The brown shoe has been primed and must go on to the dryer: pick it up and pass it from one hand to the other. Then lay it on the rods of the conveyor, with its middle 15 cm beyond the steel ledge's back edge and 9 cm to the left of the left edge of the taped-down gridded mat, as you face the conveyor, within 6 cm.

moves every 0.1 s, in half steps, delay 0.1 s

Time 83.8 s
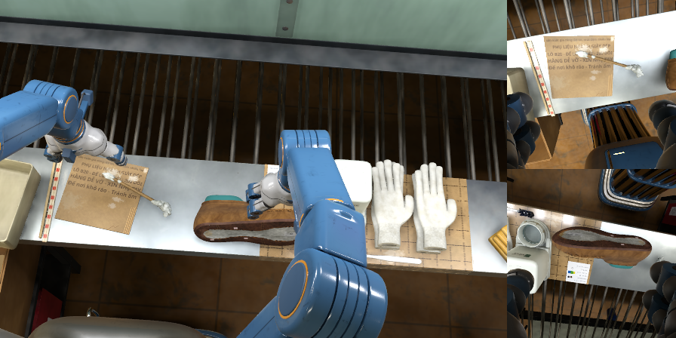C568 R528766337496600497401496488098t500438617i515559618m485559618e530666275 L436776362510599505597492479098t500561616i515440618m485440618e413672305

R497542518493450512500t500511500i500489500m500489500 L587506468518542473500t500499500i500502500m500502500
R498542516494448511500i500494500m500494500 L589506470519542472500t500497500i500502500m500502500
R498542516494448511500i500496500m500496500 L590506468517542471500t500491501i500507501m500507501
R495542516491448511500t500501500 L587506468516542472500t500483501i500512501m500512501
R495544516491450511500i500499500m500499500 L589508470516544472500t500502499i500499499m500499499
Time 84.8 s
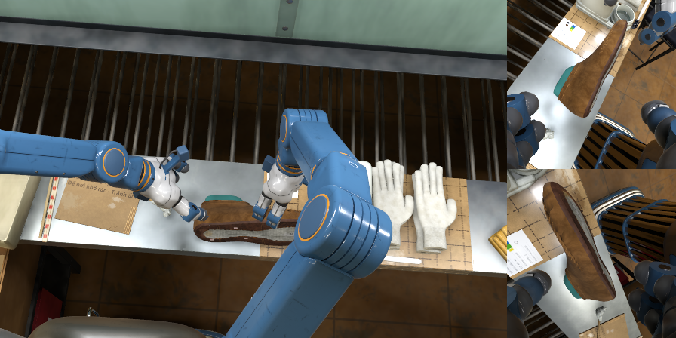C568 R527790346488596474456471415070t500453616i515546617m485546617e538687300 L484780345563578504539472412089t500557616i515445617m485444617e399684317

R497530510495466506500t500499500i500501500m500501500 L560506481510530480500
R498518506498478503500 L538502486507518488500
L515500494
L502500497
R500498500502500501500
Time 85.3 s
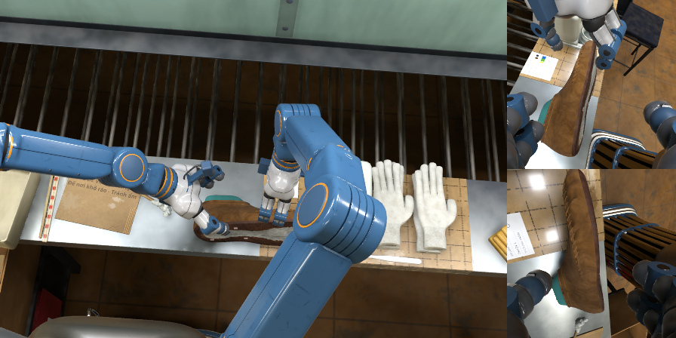C568 R526795348490594468478466409069t500454616i515545617m485545617e539695307 L496781341572569496519475405092t500558616i515444617m485444617e398696326

hold
hold
R500512497
R501532498
R501552496
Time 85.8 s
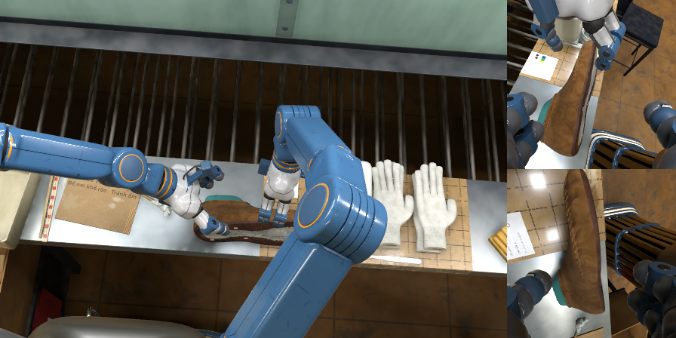C568 R526797348490594468478467408069t500453616i515545617m485545617e539695307 L495781341572569496519475405092t500558616i515444617m485444617e398696326

R499568492i500499500m500499500
R495566486t500505500i500495500m500495500
R497556485500500500500
R498542486t500505500i500495500m500495500
R497530488t500505500i500495500m500495500
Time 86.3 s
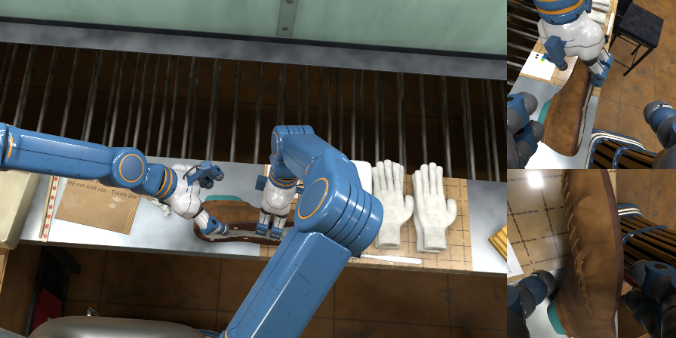C568 R526814346490594468478466408063t500457616i515542617m485542617e540704312 L495781341572569496519475405092t500558616i515444617m485444617e398696326

R498518493t500505500i500495500m500495500
Rt500505500i500495500m500495500
Rt500505500i500495500m500495500
Rt500505500i500495500m500495500
Rt500505500i500495500m500495500
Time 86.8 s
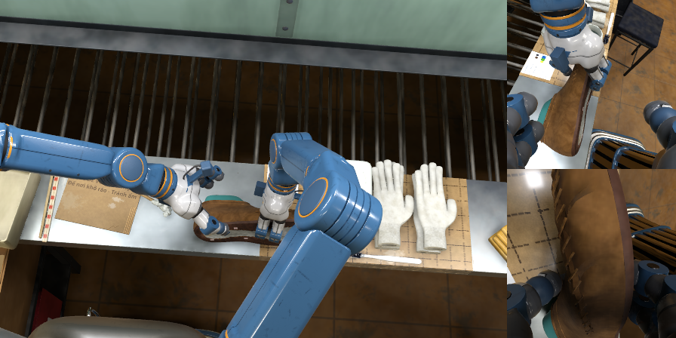C568 R526817345490594468478466408050t500463616i515536617m485536617e541707313 L495781341572569496519475405092t500558616i515444617m485444617e398696326

Ri500495500m500499500
Rt500500499i500495500
Ri500495500
Rt500505499i500497499m500495499
Rt500513496i500494497m500490497
Rt500518494i500490496m500486496
Rt500518493i500488495
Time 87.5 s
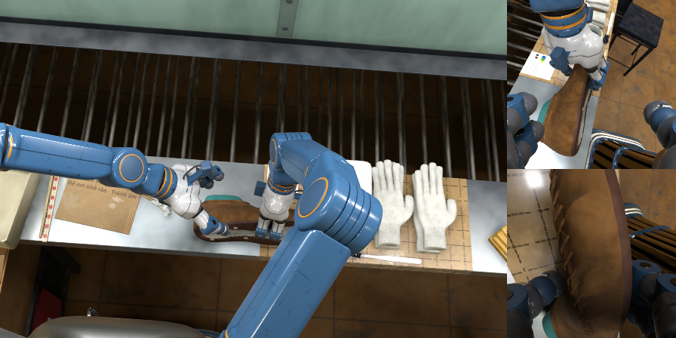C568 R526817345490594468478466408044t500466616i515531617m485534617e541707313 L495781341572569496519475405092t500558616i515444617m485444617e398696326

Ri500488496m500486496
hold
R498498499
hold
R498496499
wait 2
R498494499
R498478499500498500500
R497458500502494501500
R495438504502484504500
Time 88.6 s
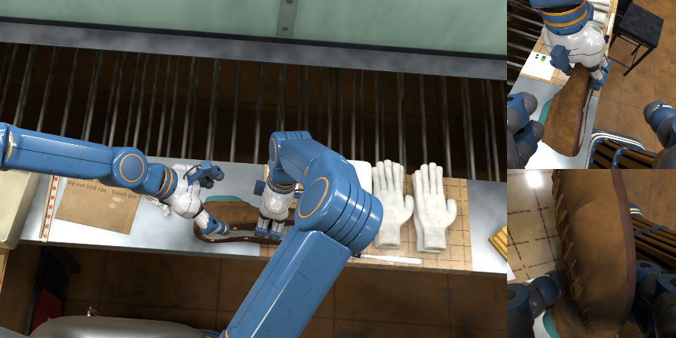C568 R525814345490594468479467408043t500467616i515530617m484534618e541705312 L495781341572569496519475405092t500558616i515444617m485444617e398696326

R492426507504474508500
R488424509506466509500
R488436509507462510500e511476476
R487450510507458510500e528498476
R488462509506460512500e545520477
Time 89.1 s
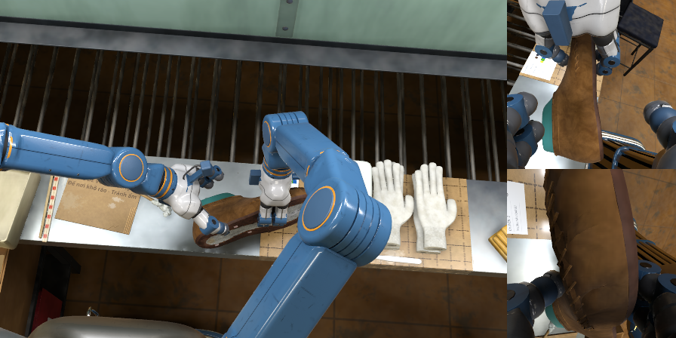C568 R523797347493595471508471405043t500467616i515530617m485534618e541696306 L495781341572569496519475405092t500558616i515444617m485444617e398696326

R490470507504468511500e553536480
R492478507504476508500e548540484
R495486504504486505500e527526491
R497494500
hold
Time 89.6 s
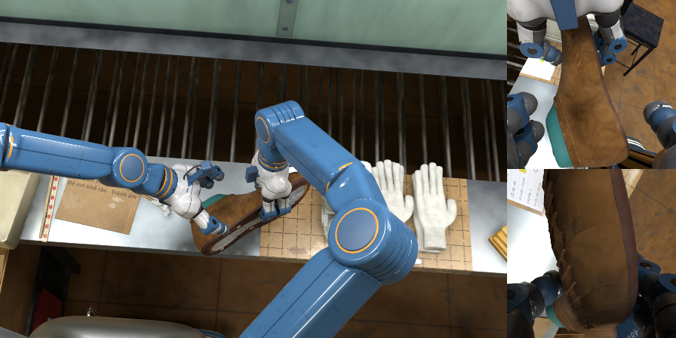C568 R521792349494596473532476408043t500467616i516530617m485534618e551703301 L496782341572569496519475405092t500558616i515444617m485444617e398697326

Rt500516494m499485494
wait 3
R498496499
hold
hold
L505514496503500492500
L512530497505498486500
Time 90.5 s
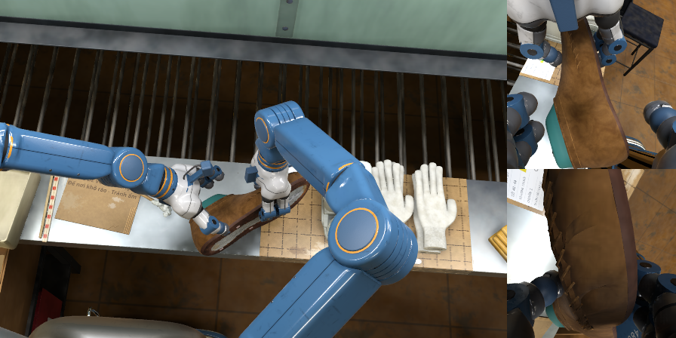C568 R521792349494596473532477408043t500467616i515530617m485534618e552703301 L496782341573569497519475405092t500558616i515444617m485444617e398697326

L528544503506496489500
L541550509505498494500
L542546507
R501496498 L534536508501498498500t500497500i500503500m500503500
L525524507t500495500i500505500m500505500
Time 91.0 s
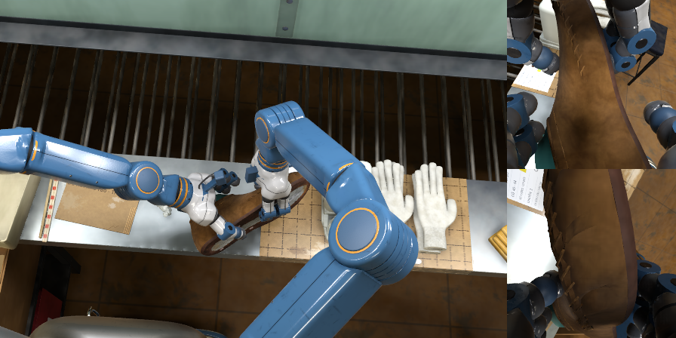C568 R521792349494596473532477408043t500467616i515530617m485534618e552703301 L504794343577563500519477404092t500558616i515444617m485444617e401711333

L516518505t500495500
L509510502t500495500i500505500m500505500
L503502500t500495500i500505500m500505500
Lt500495500i500505500m500505500
Lt500495500i500505500m500505500
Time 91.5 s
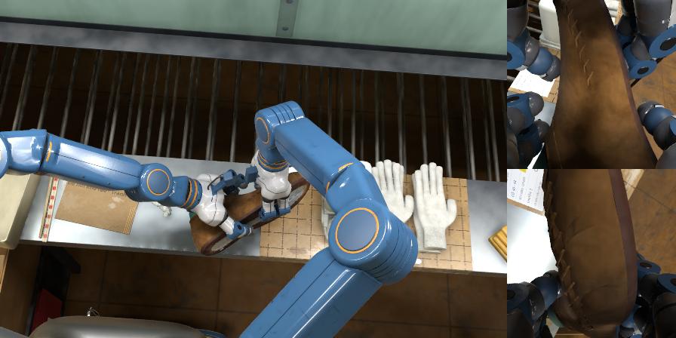C568 R521792349494596473532476408043t500467616i515530617m485534618e552703301 L508797344578563501519477405078t500551616i515450617m485450617e405716335

Lt500495500i500505500m500501500
Lt500495500i500505500
Lt500499500i500505500m500499500
Lt500501500i500505500
Li500505500
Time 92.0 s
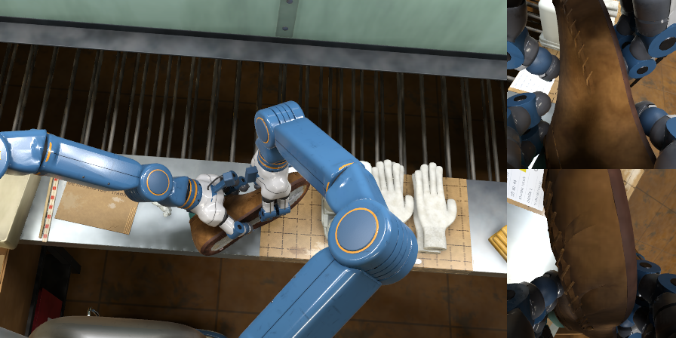C568 R521792349494596473532476408043t500467616i515530617m485534618e552703301 L508797344578563501519477405071t500546616i515456617m485450617e405716335

Li500505500
Li500505500
Lt500496500i500502500m500503500
Lt500489499i500507499m500508500
Ri500490497m498485494 Lt500483497i500512497m500513499
Lt500483497i500514497m500514499
Lt500483496i500516496m500517498
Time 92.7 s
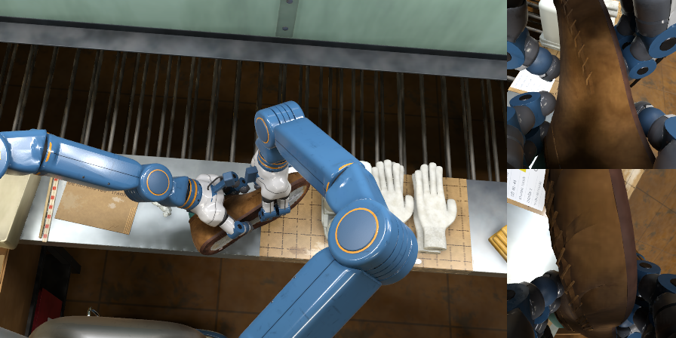C568 R521792349494596473532476408043t500467616i515530617m484534618e552703301 L508797344578563501519477405065t500543615i515460617m485452617e405715335

Li500517496
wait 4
L500498497
hold
hold
R500500500t500508498i501495499m500492498
R500498500t500500499i500499500m500499500
Rt500499500i500501500m500501500
Rt500499500i500501500m500502500
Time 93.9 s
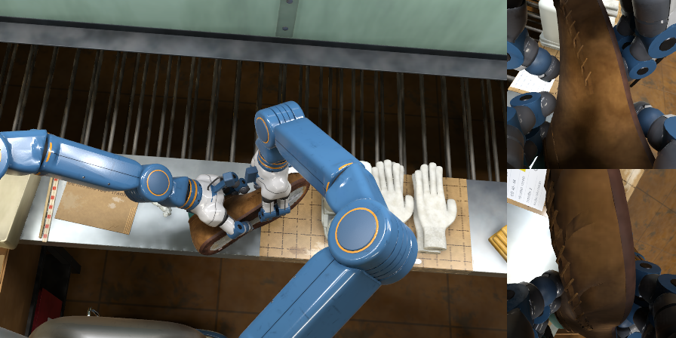C568 R521792349494596473532476408045t500465616i515531617m484534618e552703301 L508797344577563501520477405064t500543615i515460617m485452617e405715335

R500496500t500498500i500502500m500502500
R500490500t500497500i500503500m500503500
R502470504t500492500i500510500m500507499e505496494
R507446508t500490500i500513500m500510499e510496487
R524428505500504500500t500491500m500508499e518494476
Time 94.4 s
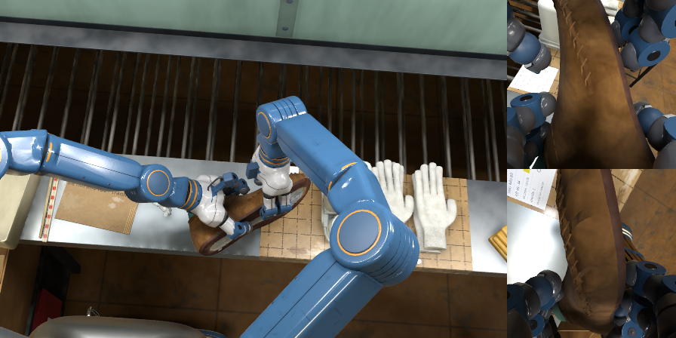C568 R521788350494596473532476408055t500460616i515537617m484539618e552702300 L508797344578563501519477405064t500543615i514460618m484452617e405716335

R541420499500508500500e525492464 L498494503498498499500
R565436481500514500500e536496450 L497492523498486499500
R582462465498518499500e545502438 L498494549497472498500
R592480455498522499500e547506432 L498494572495458496500
R594490453500522500500e544512433 L497494586495448496500
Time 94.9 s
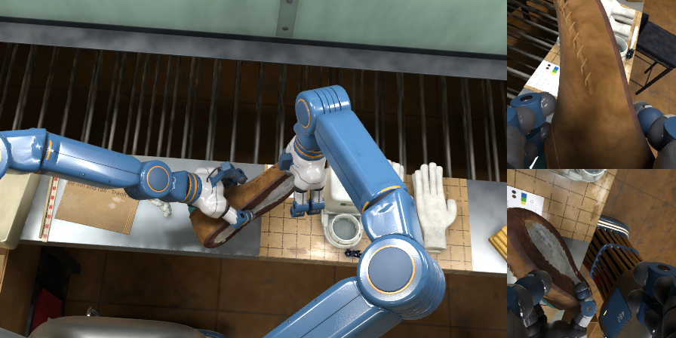C568 R537772345491596474521476405070t500453616i515545617m484546617e560701289 L508797351578562511533475409064t500543615i514460618m484452617e405715335

R594496453500522500500e541520433 L497494593494444495500
R592498455500522500500e537526438 L497496596495442494500
R580500461500520500500e532526449 L495498595494442495500e550494498
R564500469500516500500e523524460 L495500595495444496500e561494496
R535500481498510499500e513516480 L497504596495444496500e566504495
